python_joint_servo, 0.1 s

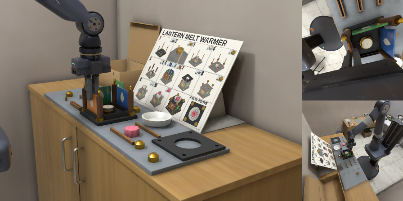R joints 4 23 102 0 55 -94, 433 -28 89, 0 0 -100, 100 0 0, 8. Torso joints 530. Base. Camera -37 -1075 414, 53 80 -29, 84 -55 1
arm.servo_j([0.073, 0.407, 1.778, -0.005, 0.959, -1.637])
arm.gripper.move(0.008)
torso.move(0.530)
base.move(0.000, 0.000, 0.000)

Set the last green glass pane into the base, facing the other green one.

arm.servo_j([0.074, 0.397, 1.774, -0.005, 0.973, -1.638])
arm.gripper.move(0.009)
